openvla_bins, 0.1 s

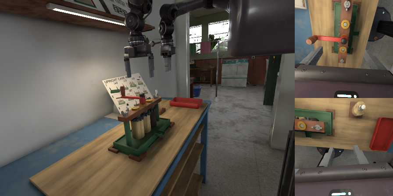R 117 -165 811, 9 96 26, 37 -27 89, 50. L -34 -103 634, 8 96 26, 85 7 -53, 110. Base. Camera 376, -8 -96 -26

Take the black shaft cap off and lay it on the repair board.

128 128 128 128 128 128 116 129 133 129 128 128 128 162 128 128 128
